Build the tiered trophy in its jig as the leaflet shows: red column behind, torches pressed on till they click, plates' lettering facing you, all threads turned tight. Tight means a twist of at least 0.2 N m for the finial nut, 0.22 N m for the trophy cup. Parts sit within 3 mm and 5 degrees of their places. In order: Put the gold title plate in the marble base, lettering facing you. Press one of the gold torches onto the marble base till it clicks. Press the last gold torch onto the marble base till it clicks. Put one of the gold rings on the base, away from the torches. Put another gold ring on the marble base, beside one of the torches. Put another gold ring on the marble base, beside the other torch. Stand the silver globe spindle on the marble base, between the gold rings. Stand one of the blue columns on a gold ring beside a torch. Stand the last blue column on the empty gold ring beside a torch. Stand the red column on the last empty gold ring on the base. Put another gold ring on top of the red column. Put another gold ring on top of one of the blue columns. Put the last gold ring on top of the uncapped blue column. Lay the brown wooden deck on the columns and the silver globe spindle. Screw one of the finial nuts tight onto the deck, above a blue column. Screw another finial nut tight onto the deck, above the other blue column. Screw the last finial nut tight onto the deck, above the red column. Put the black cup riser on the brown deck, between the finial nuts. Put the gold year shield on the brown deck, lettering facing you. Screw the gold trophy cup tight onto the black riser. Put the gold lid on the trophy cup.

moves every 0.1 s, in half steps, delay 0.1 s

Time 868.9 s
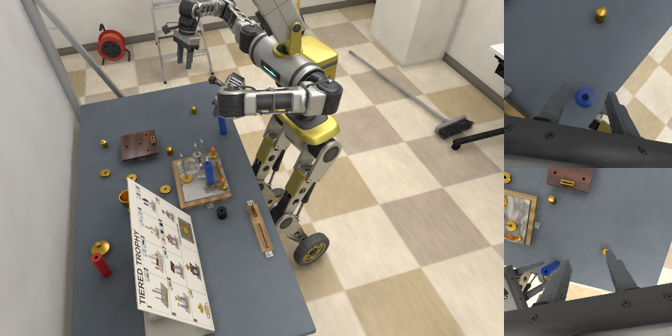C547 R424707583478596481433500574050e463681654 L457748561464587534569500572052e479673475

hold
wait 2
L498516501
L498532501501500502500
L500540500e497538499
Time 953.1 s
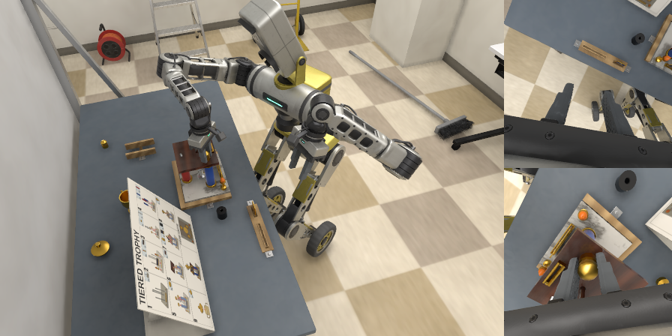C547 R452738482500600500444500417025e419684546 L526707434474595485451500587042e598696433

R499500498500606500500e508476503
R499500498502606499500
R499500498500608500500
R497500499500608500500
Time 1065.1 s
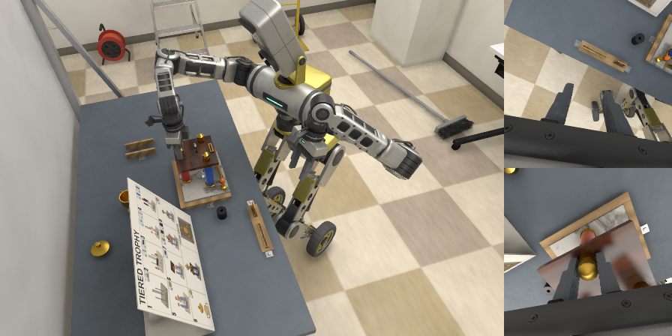C547 R428739488500600500519500598025e414687558 L526707434474595485451500587042e599696433

R500502500500610500500
R500502500500608500500
R500502500500598500500e506482499
R500502500500560500500
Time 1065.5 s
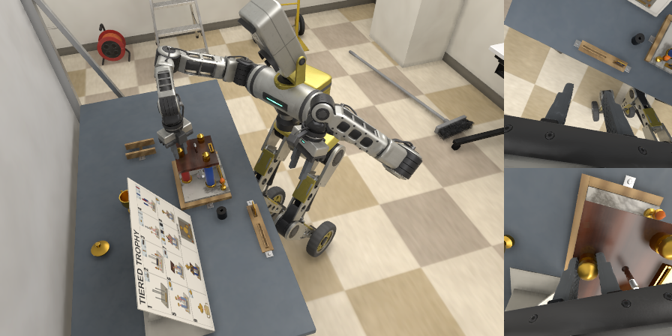C547 R428739488500600500584500555025e415684559 L526707434474595485451500587042e599695433

hold
hold
R500502500500500500500
hold
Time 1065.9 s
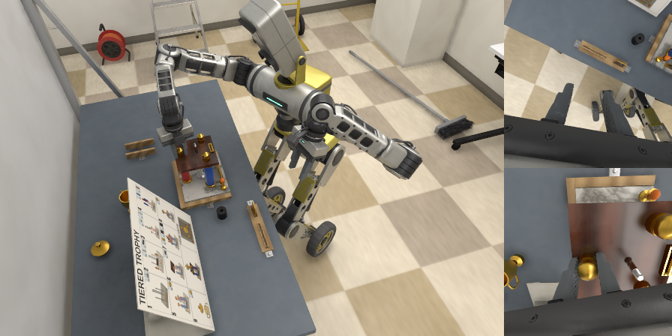C547 R428739488500600500588500547025e415683559 L526707434474595485451500587042e599695433

R500502500500500500510
R500502500500498500509
hold
hold
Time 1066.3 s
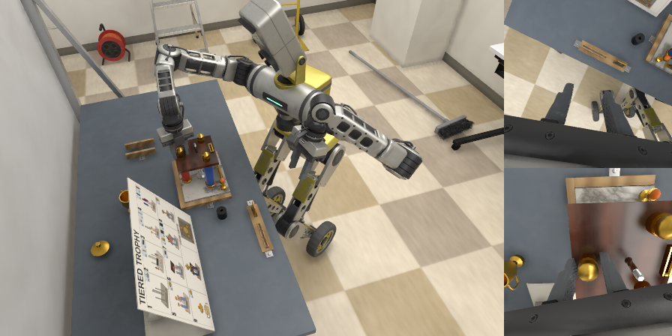C547 R428739488500600500588500547034e415683559 L526707434474595485451500587042e599695433

R500500500500496500500
R500500500500472500500
R500500500500442500500
R500500500500416500500
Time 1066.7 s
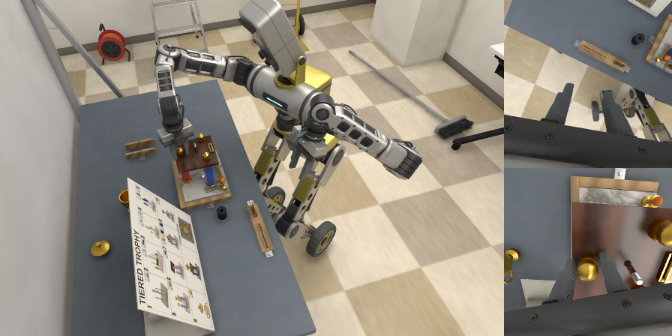C547 R428739488500600500576500565034e415684559 L526707434474595485451500587042e599695433

R500500500500398500500
R500500500500390500500
R500500500500390500500
R500500500500390500500
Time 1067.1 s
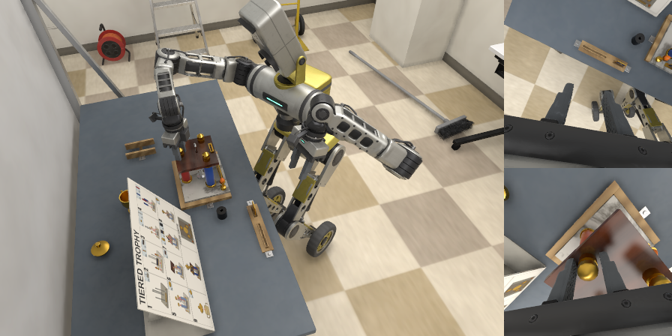C547 R428739488500600500516500599034e414687558 L526707434474595485451500587042e599695433

R500500500501390502500e499506498
R499500498500390500500
R500500500500390500500
R500500500500390500500
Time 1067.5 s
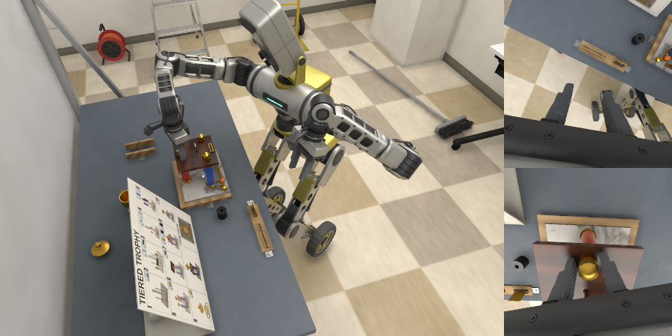C547 R428739488500600500430500572034e413690558 L526707434474595485451500587042e599696433

R500500500500390500500
R500500500500390500500
R500500500500390500500e499504498
R500500500500390500500
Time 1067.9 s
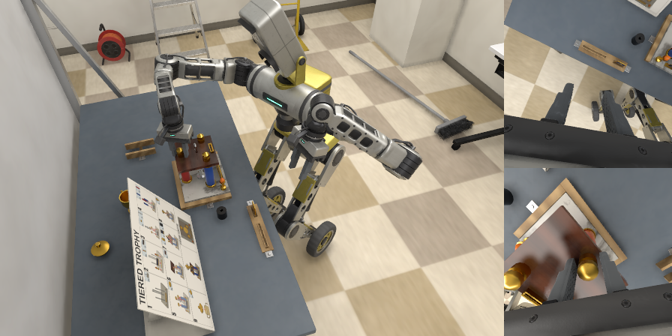C547 R428739488500600500400500507034e413693558 L526707434474595485451500587042e599696433

R500500500500390500500
R500502500500390500500
R500500500500388500500
R500500500502388499500
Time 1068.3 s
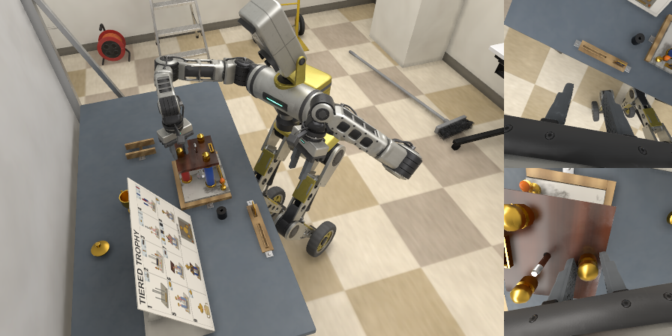C547 R428739488500600500436500423034e412695557 L526707434474595485451500587042e599695433

R500500500500390500500
R500500500500390500500e500502500
R500500500500394500500
R500500500500408500500
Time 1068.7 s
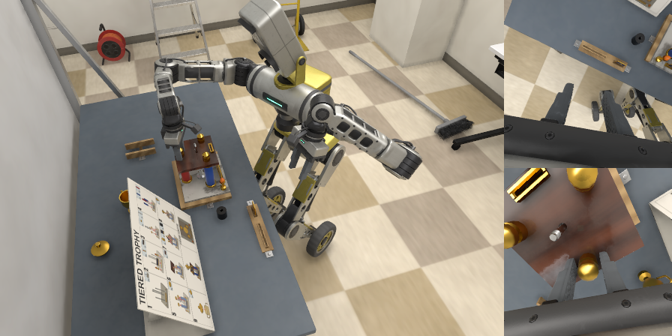C547 R428739488500600500503500400034e412696557 L526707434474595485451500587042e599696433

R500500500500428500500
R500500500500458500500
hold
hold
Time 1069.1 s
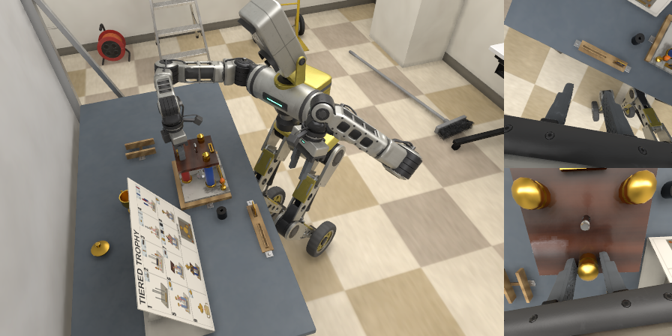C547 R428739488500600500546500411034e412698557 L526707434474595485451500587042e598696433

R500500500500500500466
hold
hold
hold
R500500500500504500500
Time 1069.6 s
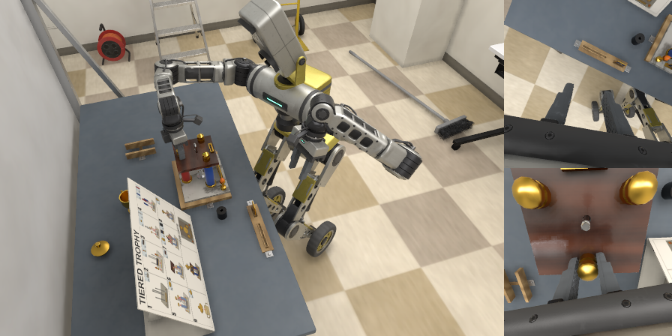C547 R428739488500600500546500411025e412698557 L526707434474595485451500587042e598696433

R500500500500524500500
R500500500500548500500
R500500500500576500500
R500500500500596500500
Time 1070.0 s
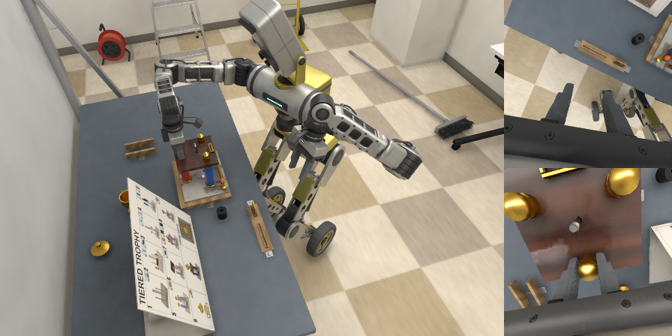C547 R428739488500600500522500402025e412697557 L526707434474595485451500587042e598696433

R500500500500606500500e503484501
R500500500500608500500
R500500500500608500500
R500500500500610500500
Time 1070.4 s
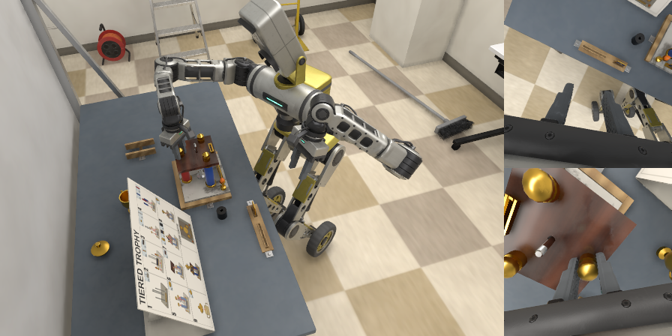C547 R428739488500600500446500416025e412695557 L526707434474595485451500587042e599695433

R500500500500610500500
R500500500500608500500
R500500500500608500500
R500500500500608500500e504484503
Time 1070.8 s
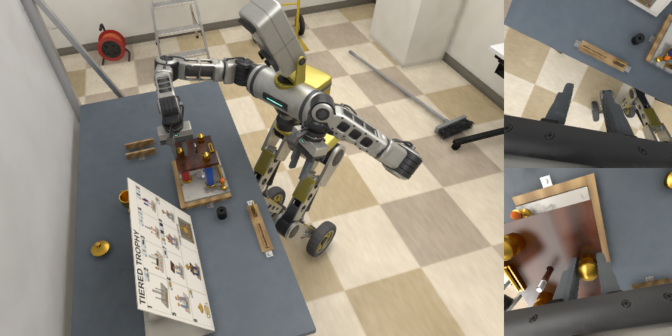C547 R428739488500600500400500493025e413693557 L526707434474595485451500587042e599695433

R500500500500608500500
R500500500500610500500
R500500500500610500500
R500500500500610500500
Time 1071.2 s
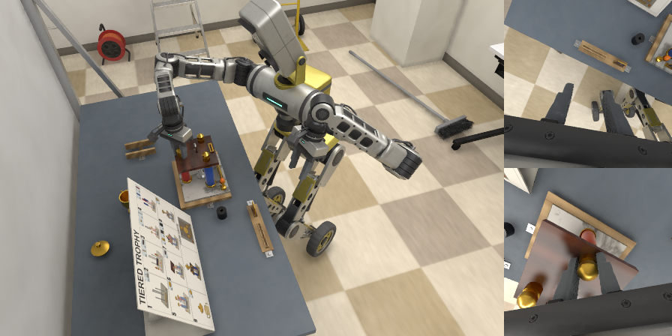C547 R428739488500600500427500568025e413691558 L526707434474595485451500587042e599696433

R500500500500610500500
R500500500500608500500e504482500
R500500500500590500500
R500500500501566502500
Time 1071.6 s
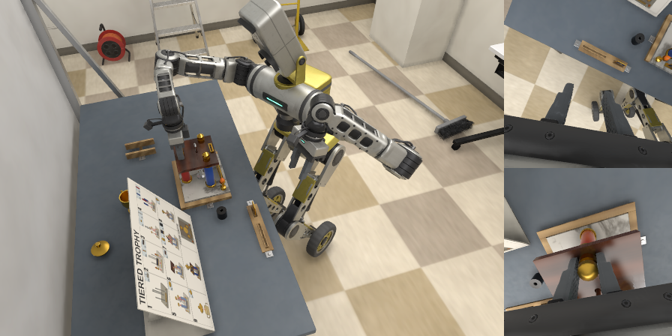C547 R428739488500600500492500600026e414688558 L526707434474595485451500587042e599695433

R500500500500536500500
R500500500500514500500
hold
hold
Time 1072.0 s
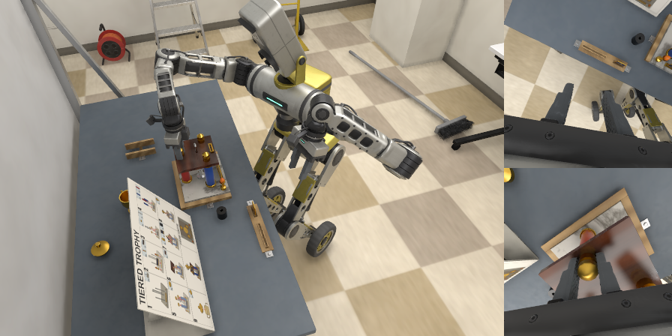C547 R428739488500600500508500600025e414687558 L526707434474595485451500587042e599695433

R500500500500500500511
hold
hold
hold
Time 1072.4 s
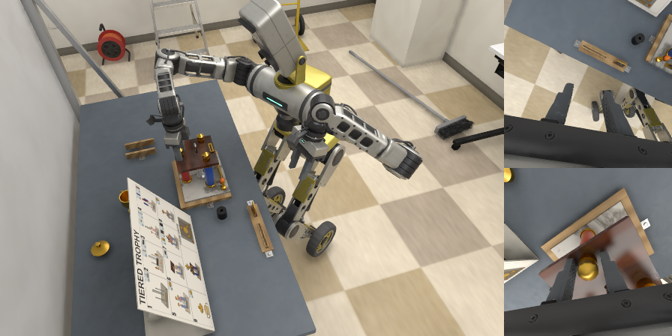C547 R428739488500600500508500600036e414687558 L526707434474595485451500587042e599695433

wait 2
R500478500
R502454499
R505436493
R514434482500496500521
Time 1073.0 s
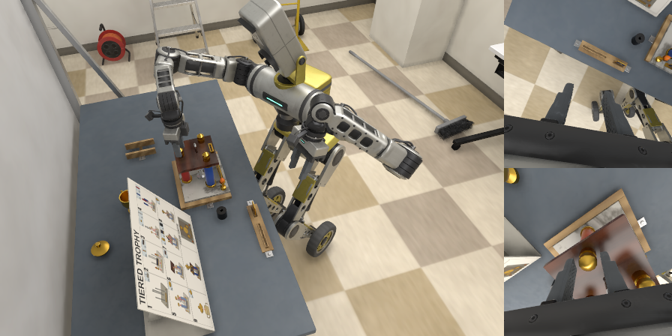C547 R428733487500600500508500600036e415685558 L526707434474595485451500587042e599695433

R536462460500488500500
R557494439500484500500
R566512429500482500500
R566518426500480500500
